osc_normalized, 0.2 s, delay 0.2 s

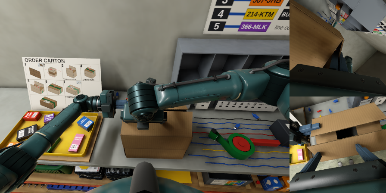R 415 2 246, 42 -1 -91, -3 -100 0, 110. L 521 57 213, -3 -100 0, 35 -1 94, 3. Base. Head 0 44. Camera 111 0 656, 72 0 -70, 0 -100 0

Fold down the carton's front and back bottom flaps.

[0.064, 0.000, -0.095, 0.000, 0.000, 0.000, -1.00, 0.000, 0.000, 0.000, 0.000, 0.000, 0.000, 1.00, 0.000, 0.000, 0.000, 0.000, 0.000]
